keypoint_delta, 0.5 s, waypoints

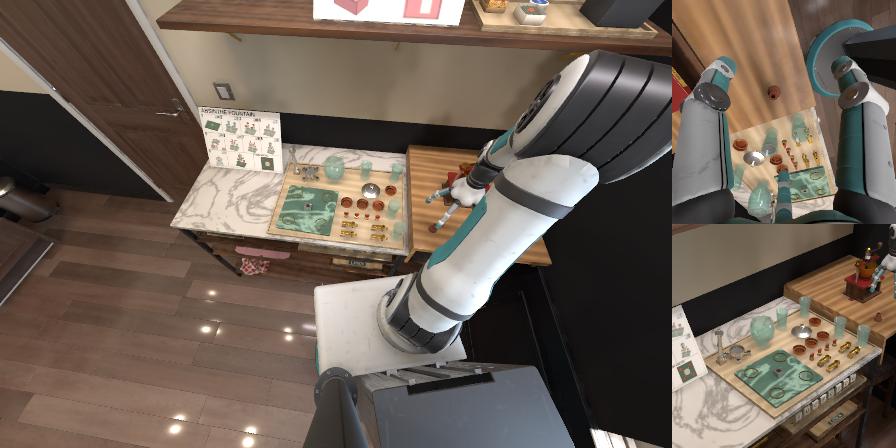R 416 669 447, -1 100 0, -99 -1 -13, 158, tips 0 -90 147, 85 -28 147, 53 73 147, -53 73 147, -85 -28 147. Base. Camera 1792, 0 86 50, 100 0 0

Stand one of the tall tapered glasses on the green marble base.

R490499502503498499503501499 B521557500
